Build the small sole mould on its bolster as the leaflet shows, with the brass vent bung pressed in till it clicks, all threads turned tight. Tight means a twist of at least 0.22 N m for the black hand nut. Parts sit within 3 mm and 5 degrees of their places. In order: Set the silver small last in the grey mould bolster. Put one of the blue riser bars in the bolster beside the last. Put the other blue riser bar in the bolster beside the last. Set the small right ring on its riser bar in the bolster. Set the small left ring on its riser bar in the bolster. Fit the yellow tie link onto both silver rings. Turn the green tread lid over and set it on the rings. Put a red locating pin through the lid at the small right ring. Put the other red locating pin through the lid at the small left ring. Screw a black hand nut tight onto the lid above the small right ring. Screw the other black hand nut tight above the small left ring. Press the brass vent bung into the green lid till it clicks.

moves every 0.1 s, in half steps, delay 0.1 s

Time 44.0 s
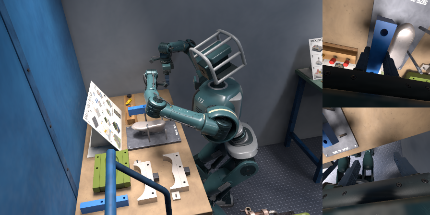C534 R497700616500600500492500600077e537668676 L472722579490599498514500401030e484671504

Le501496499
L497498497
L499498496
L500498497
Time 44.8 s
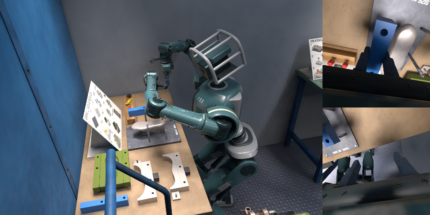C534 R497700616500600500492500600077e537668676 L472724579489599498514500401030e484671504

L496498499
hold
L497498497
L499498496
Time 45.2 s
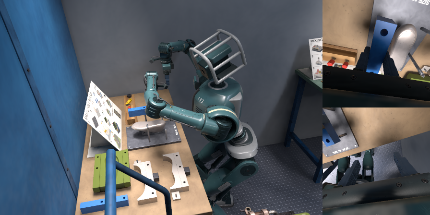C534 R497700616500600500492500600077e537668676 L472724579489599498514500401030e484672504

L499500499
L499502501
hold
hold
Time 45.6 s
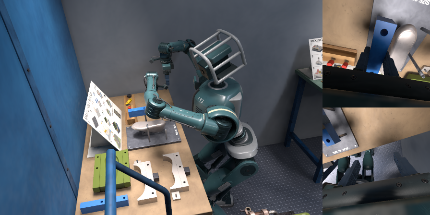C534 R497700616500600500492500600077e537668676 L472725578489599498514500401030e484672504

hold
L499514499
L499534499
L499536499
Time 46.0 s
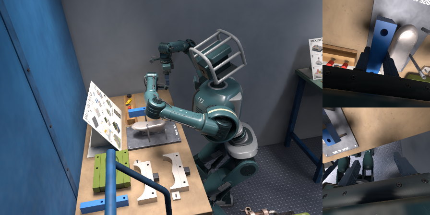C534 R497700616500600500492500600077e537668676 L472728579489599498514500401030e483674504

L499526499e497508500
L497524500e499506501
L497530500e497512503
L497542500e496518501
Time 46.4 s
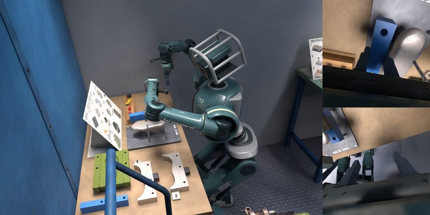C534 R497700616500600500492500600077e537668676 L472734579489599498514500401030e483676504

L499550499e494522503
L499550499e494524503
L499544499e496520504
L500532500e497514503
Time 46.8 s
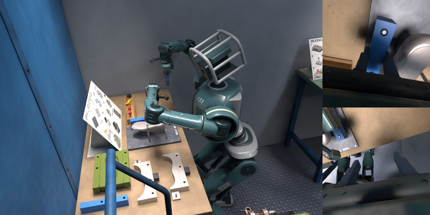C534 R497700616500600500492500600077e537668676 L472745579489599498514500401030e481681505

L500520500e499508504
L500508500e500502503
Le501496501
hold
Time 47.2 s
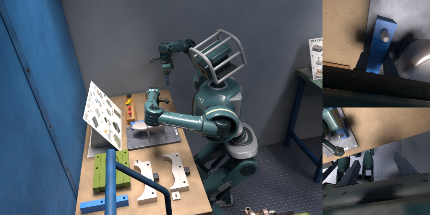C534 R497700616500600500492500600077e537668676 L472750578489599498514500401030e481684505

hold
L500496500
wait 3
L500500500500500500513
hold
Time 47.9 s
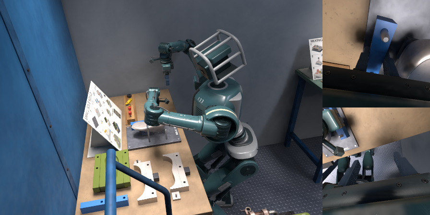C534 R497700616500600500492500600077e537669676 L472750578489599498514500401030e481683505

hold
hold
L500500500
L500488500
L500470500
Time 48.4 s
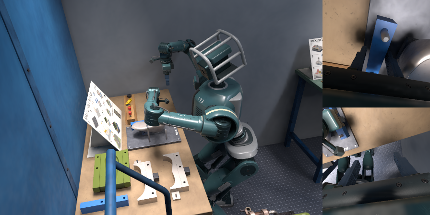C534 R497700616500600500492500600077e537668676 L472750578489599498514500401043e481683505

L497442500
L497418500
L499406499e513452496
L497402492e514450492
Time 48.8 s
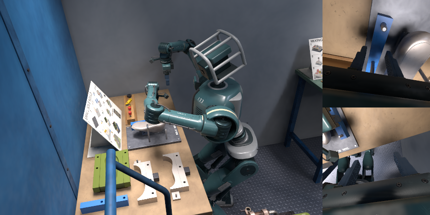C534 R497700616500600500492500600077e537669676 L472738579489599498514500401043e482678504

L487416462499500501500e510458465
L475436424499500504503e506470429
L468456397499500504500e506482404
L465470385499500504500e510490394
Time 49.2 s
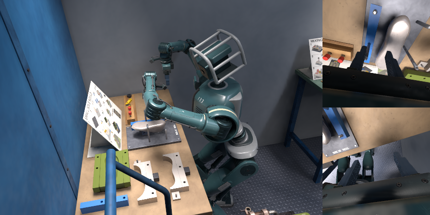C534 R497700616500600500492500600077e537668676 L469720570487599498514499401046e484669496

L465482383499500504500e516498394
L463486381499500504503e521504394
L465492380499500504500e527510400
L465496380497500506500e533516402
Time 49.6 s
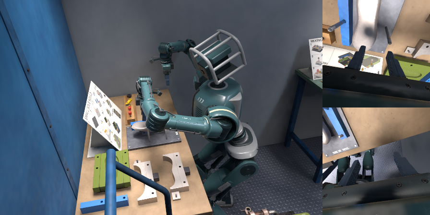C534 R497700616500600500492500600077e537669676 L461715545484599497514500401049e487669473

L465502380497500506500e535520411
L463506381499500504503e541522414
L463510381499498504500e544526419
L465514380499498504500e545530427
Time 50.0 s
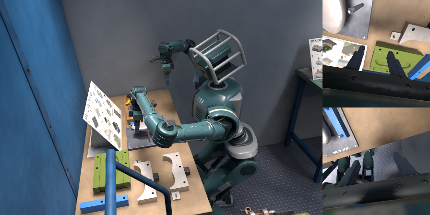C534 R497700616500600500492500600077e537669676 L452715515480598497514500401052e498674448

L463518381499500504500e547530434
L462522383497500506500e547528442
L463526384497500506500e545530449
L462528385499500504504e544528456
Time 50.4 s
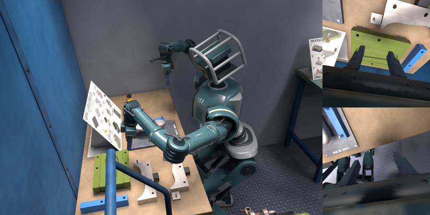C534 R497700616500600500492500600077e537668676 L445719493477597496515499401052e506679438

L461534387500500506500e538526465
L461540387499500507500
L459544391497500506500
L458548395497498506500
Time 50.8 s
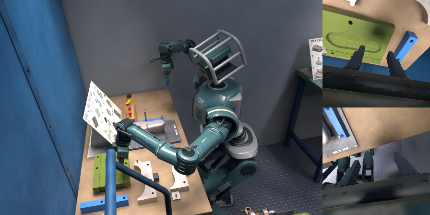C534 R497700616500600500492500600077e537669676 L437726468473596495514499401052e514685430

L459548405499498507500
L463548418
L468544431499500504500
L472540443499500504500e496510501
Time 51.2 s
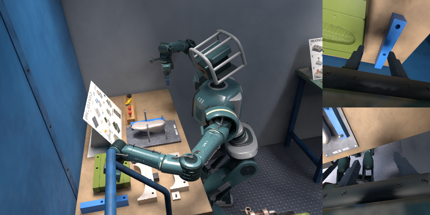C534 R497700616500600500492500600077e537669676 L428737447470595494515499401056e516691427

L483524466499500504500e500504500
L492508489
hold
hold
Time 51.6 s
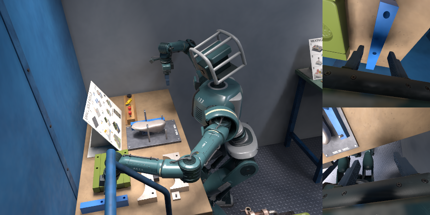C534 R497700616500600500492500600077e537669676 L424742439468595494515498401056e516692427

L501500501
hold
L500506500500500500495
L500522500501500501500
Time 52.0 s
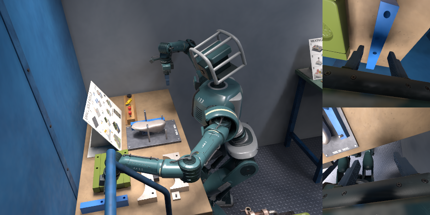C534 R497700616500600500492500600077e537669676 L424742439468595494515498401056e516692427

L500538500501500501492
L500542500501500501500
L500536500
L500528500
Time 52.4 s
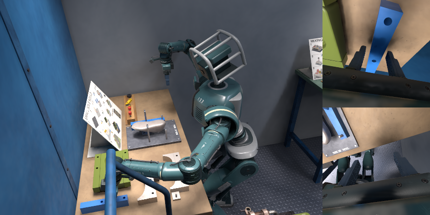C534 R497700616500600500492500600077e537669676 L424750439467594495515500401047e516695427

L501520501
hold
L500502500
L500500500500500500460
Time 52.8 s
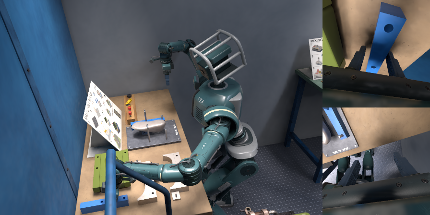C534 R497700616500600500492500600077e537669676 L424753439467594495515500401047e516696427

L500500500500500500460
L500500500500500500460
L500500500500500500466
hold
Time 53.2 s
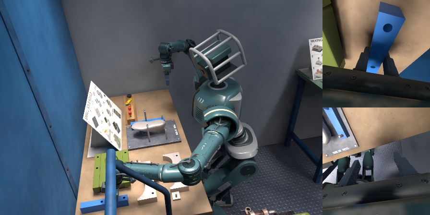C534 R497700616500600500492500600077e537669676 L424753439467594495515499401030e516696427

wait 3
L500484500
L501466504
L508438525
L521418550e510470496
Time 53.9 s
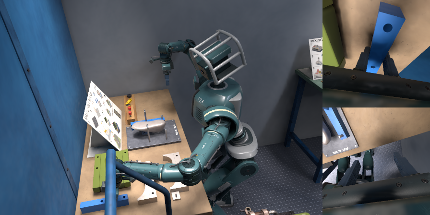C534 R497700616500600500492500600077e537669676 L424751439468595495515500401030e516695427

L532414572
L542420588
L547428598
L548434602
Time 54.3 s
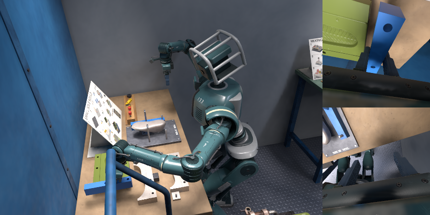C534 R497700616500600500492500600077e537669676 L431735453468594494515499401030e518690426

L549440606e489470511
L551444608
L552450609
L551454610
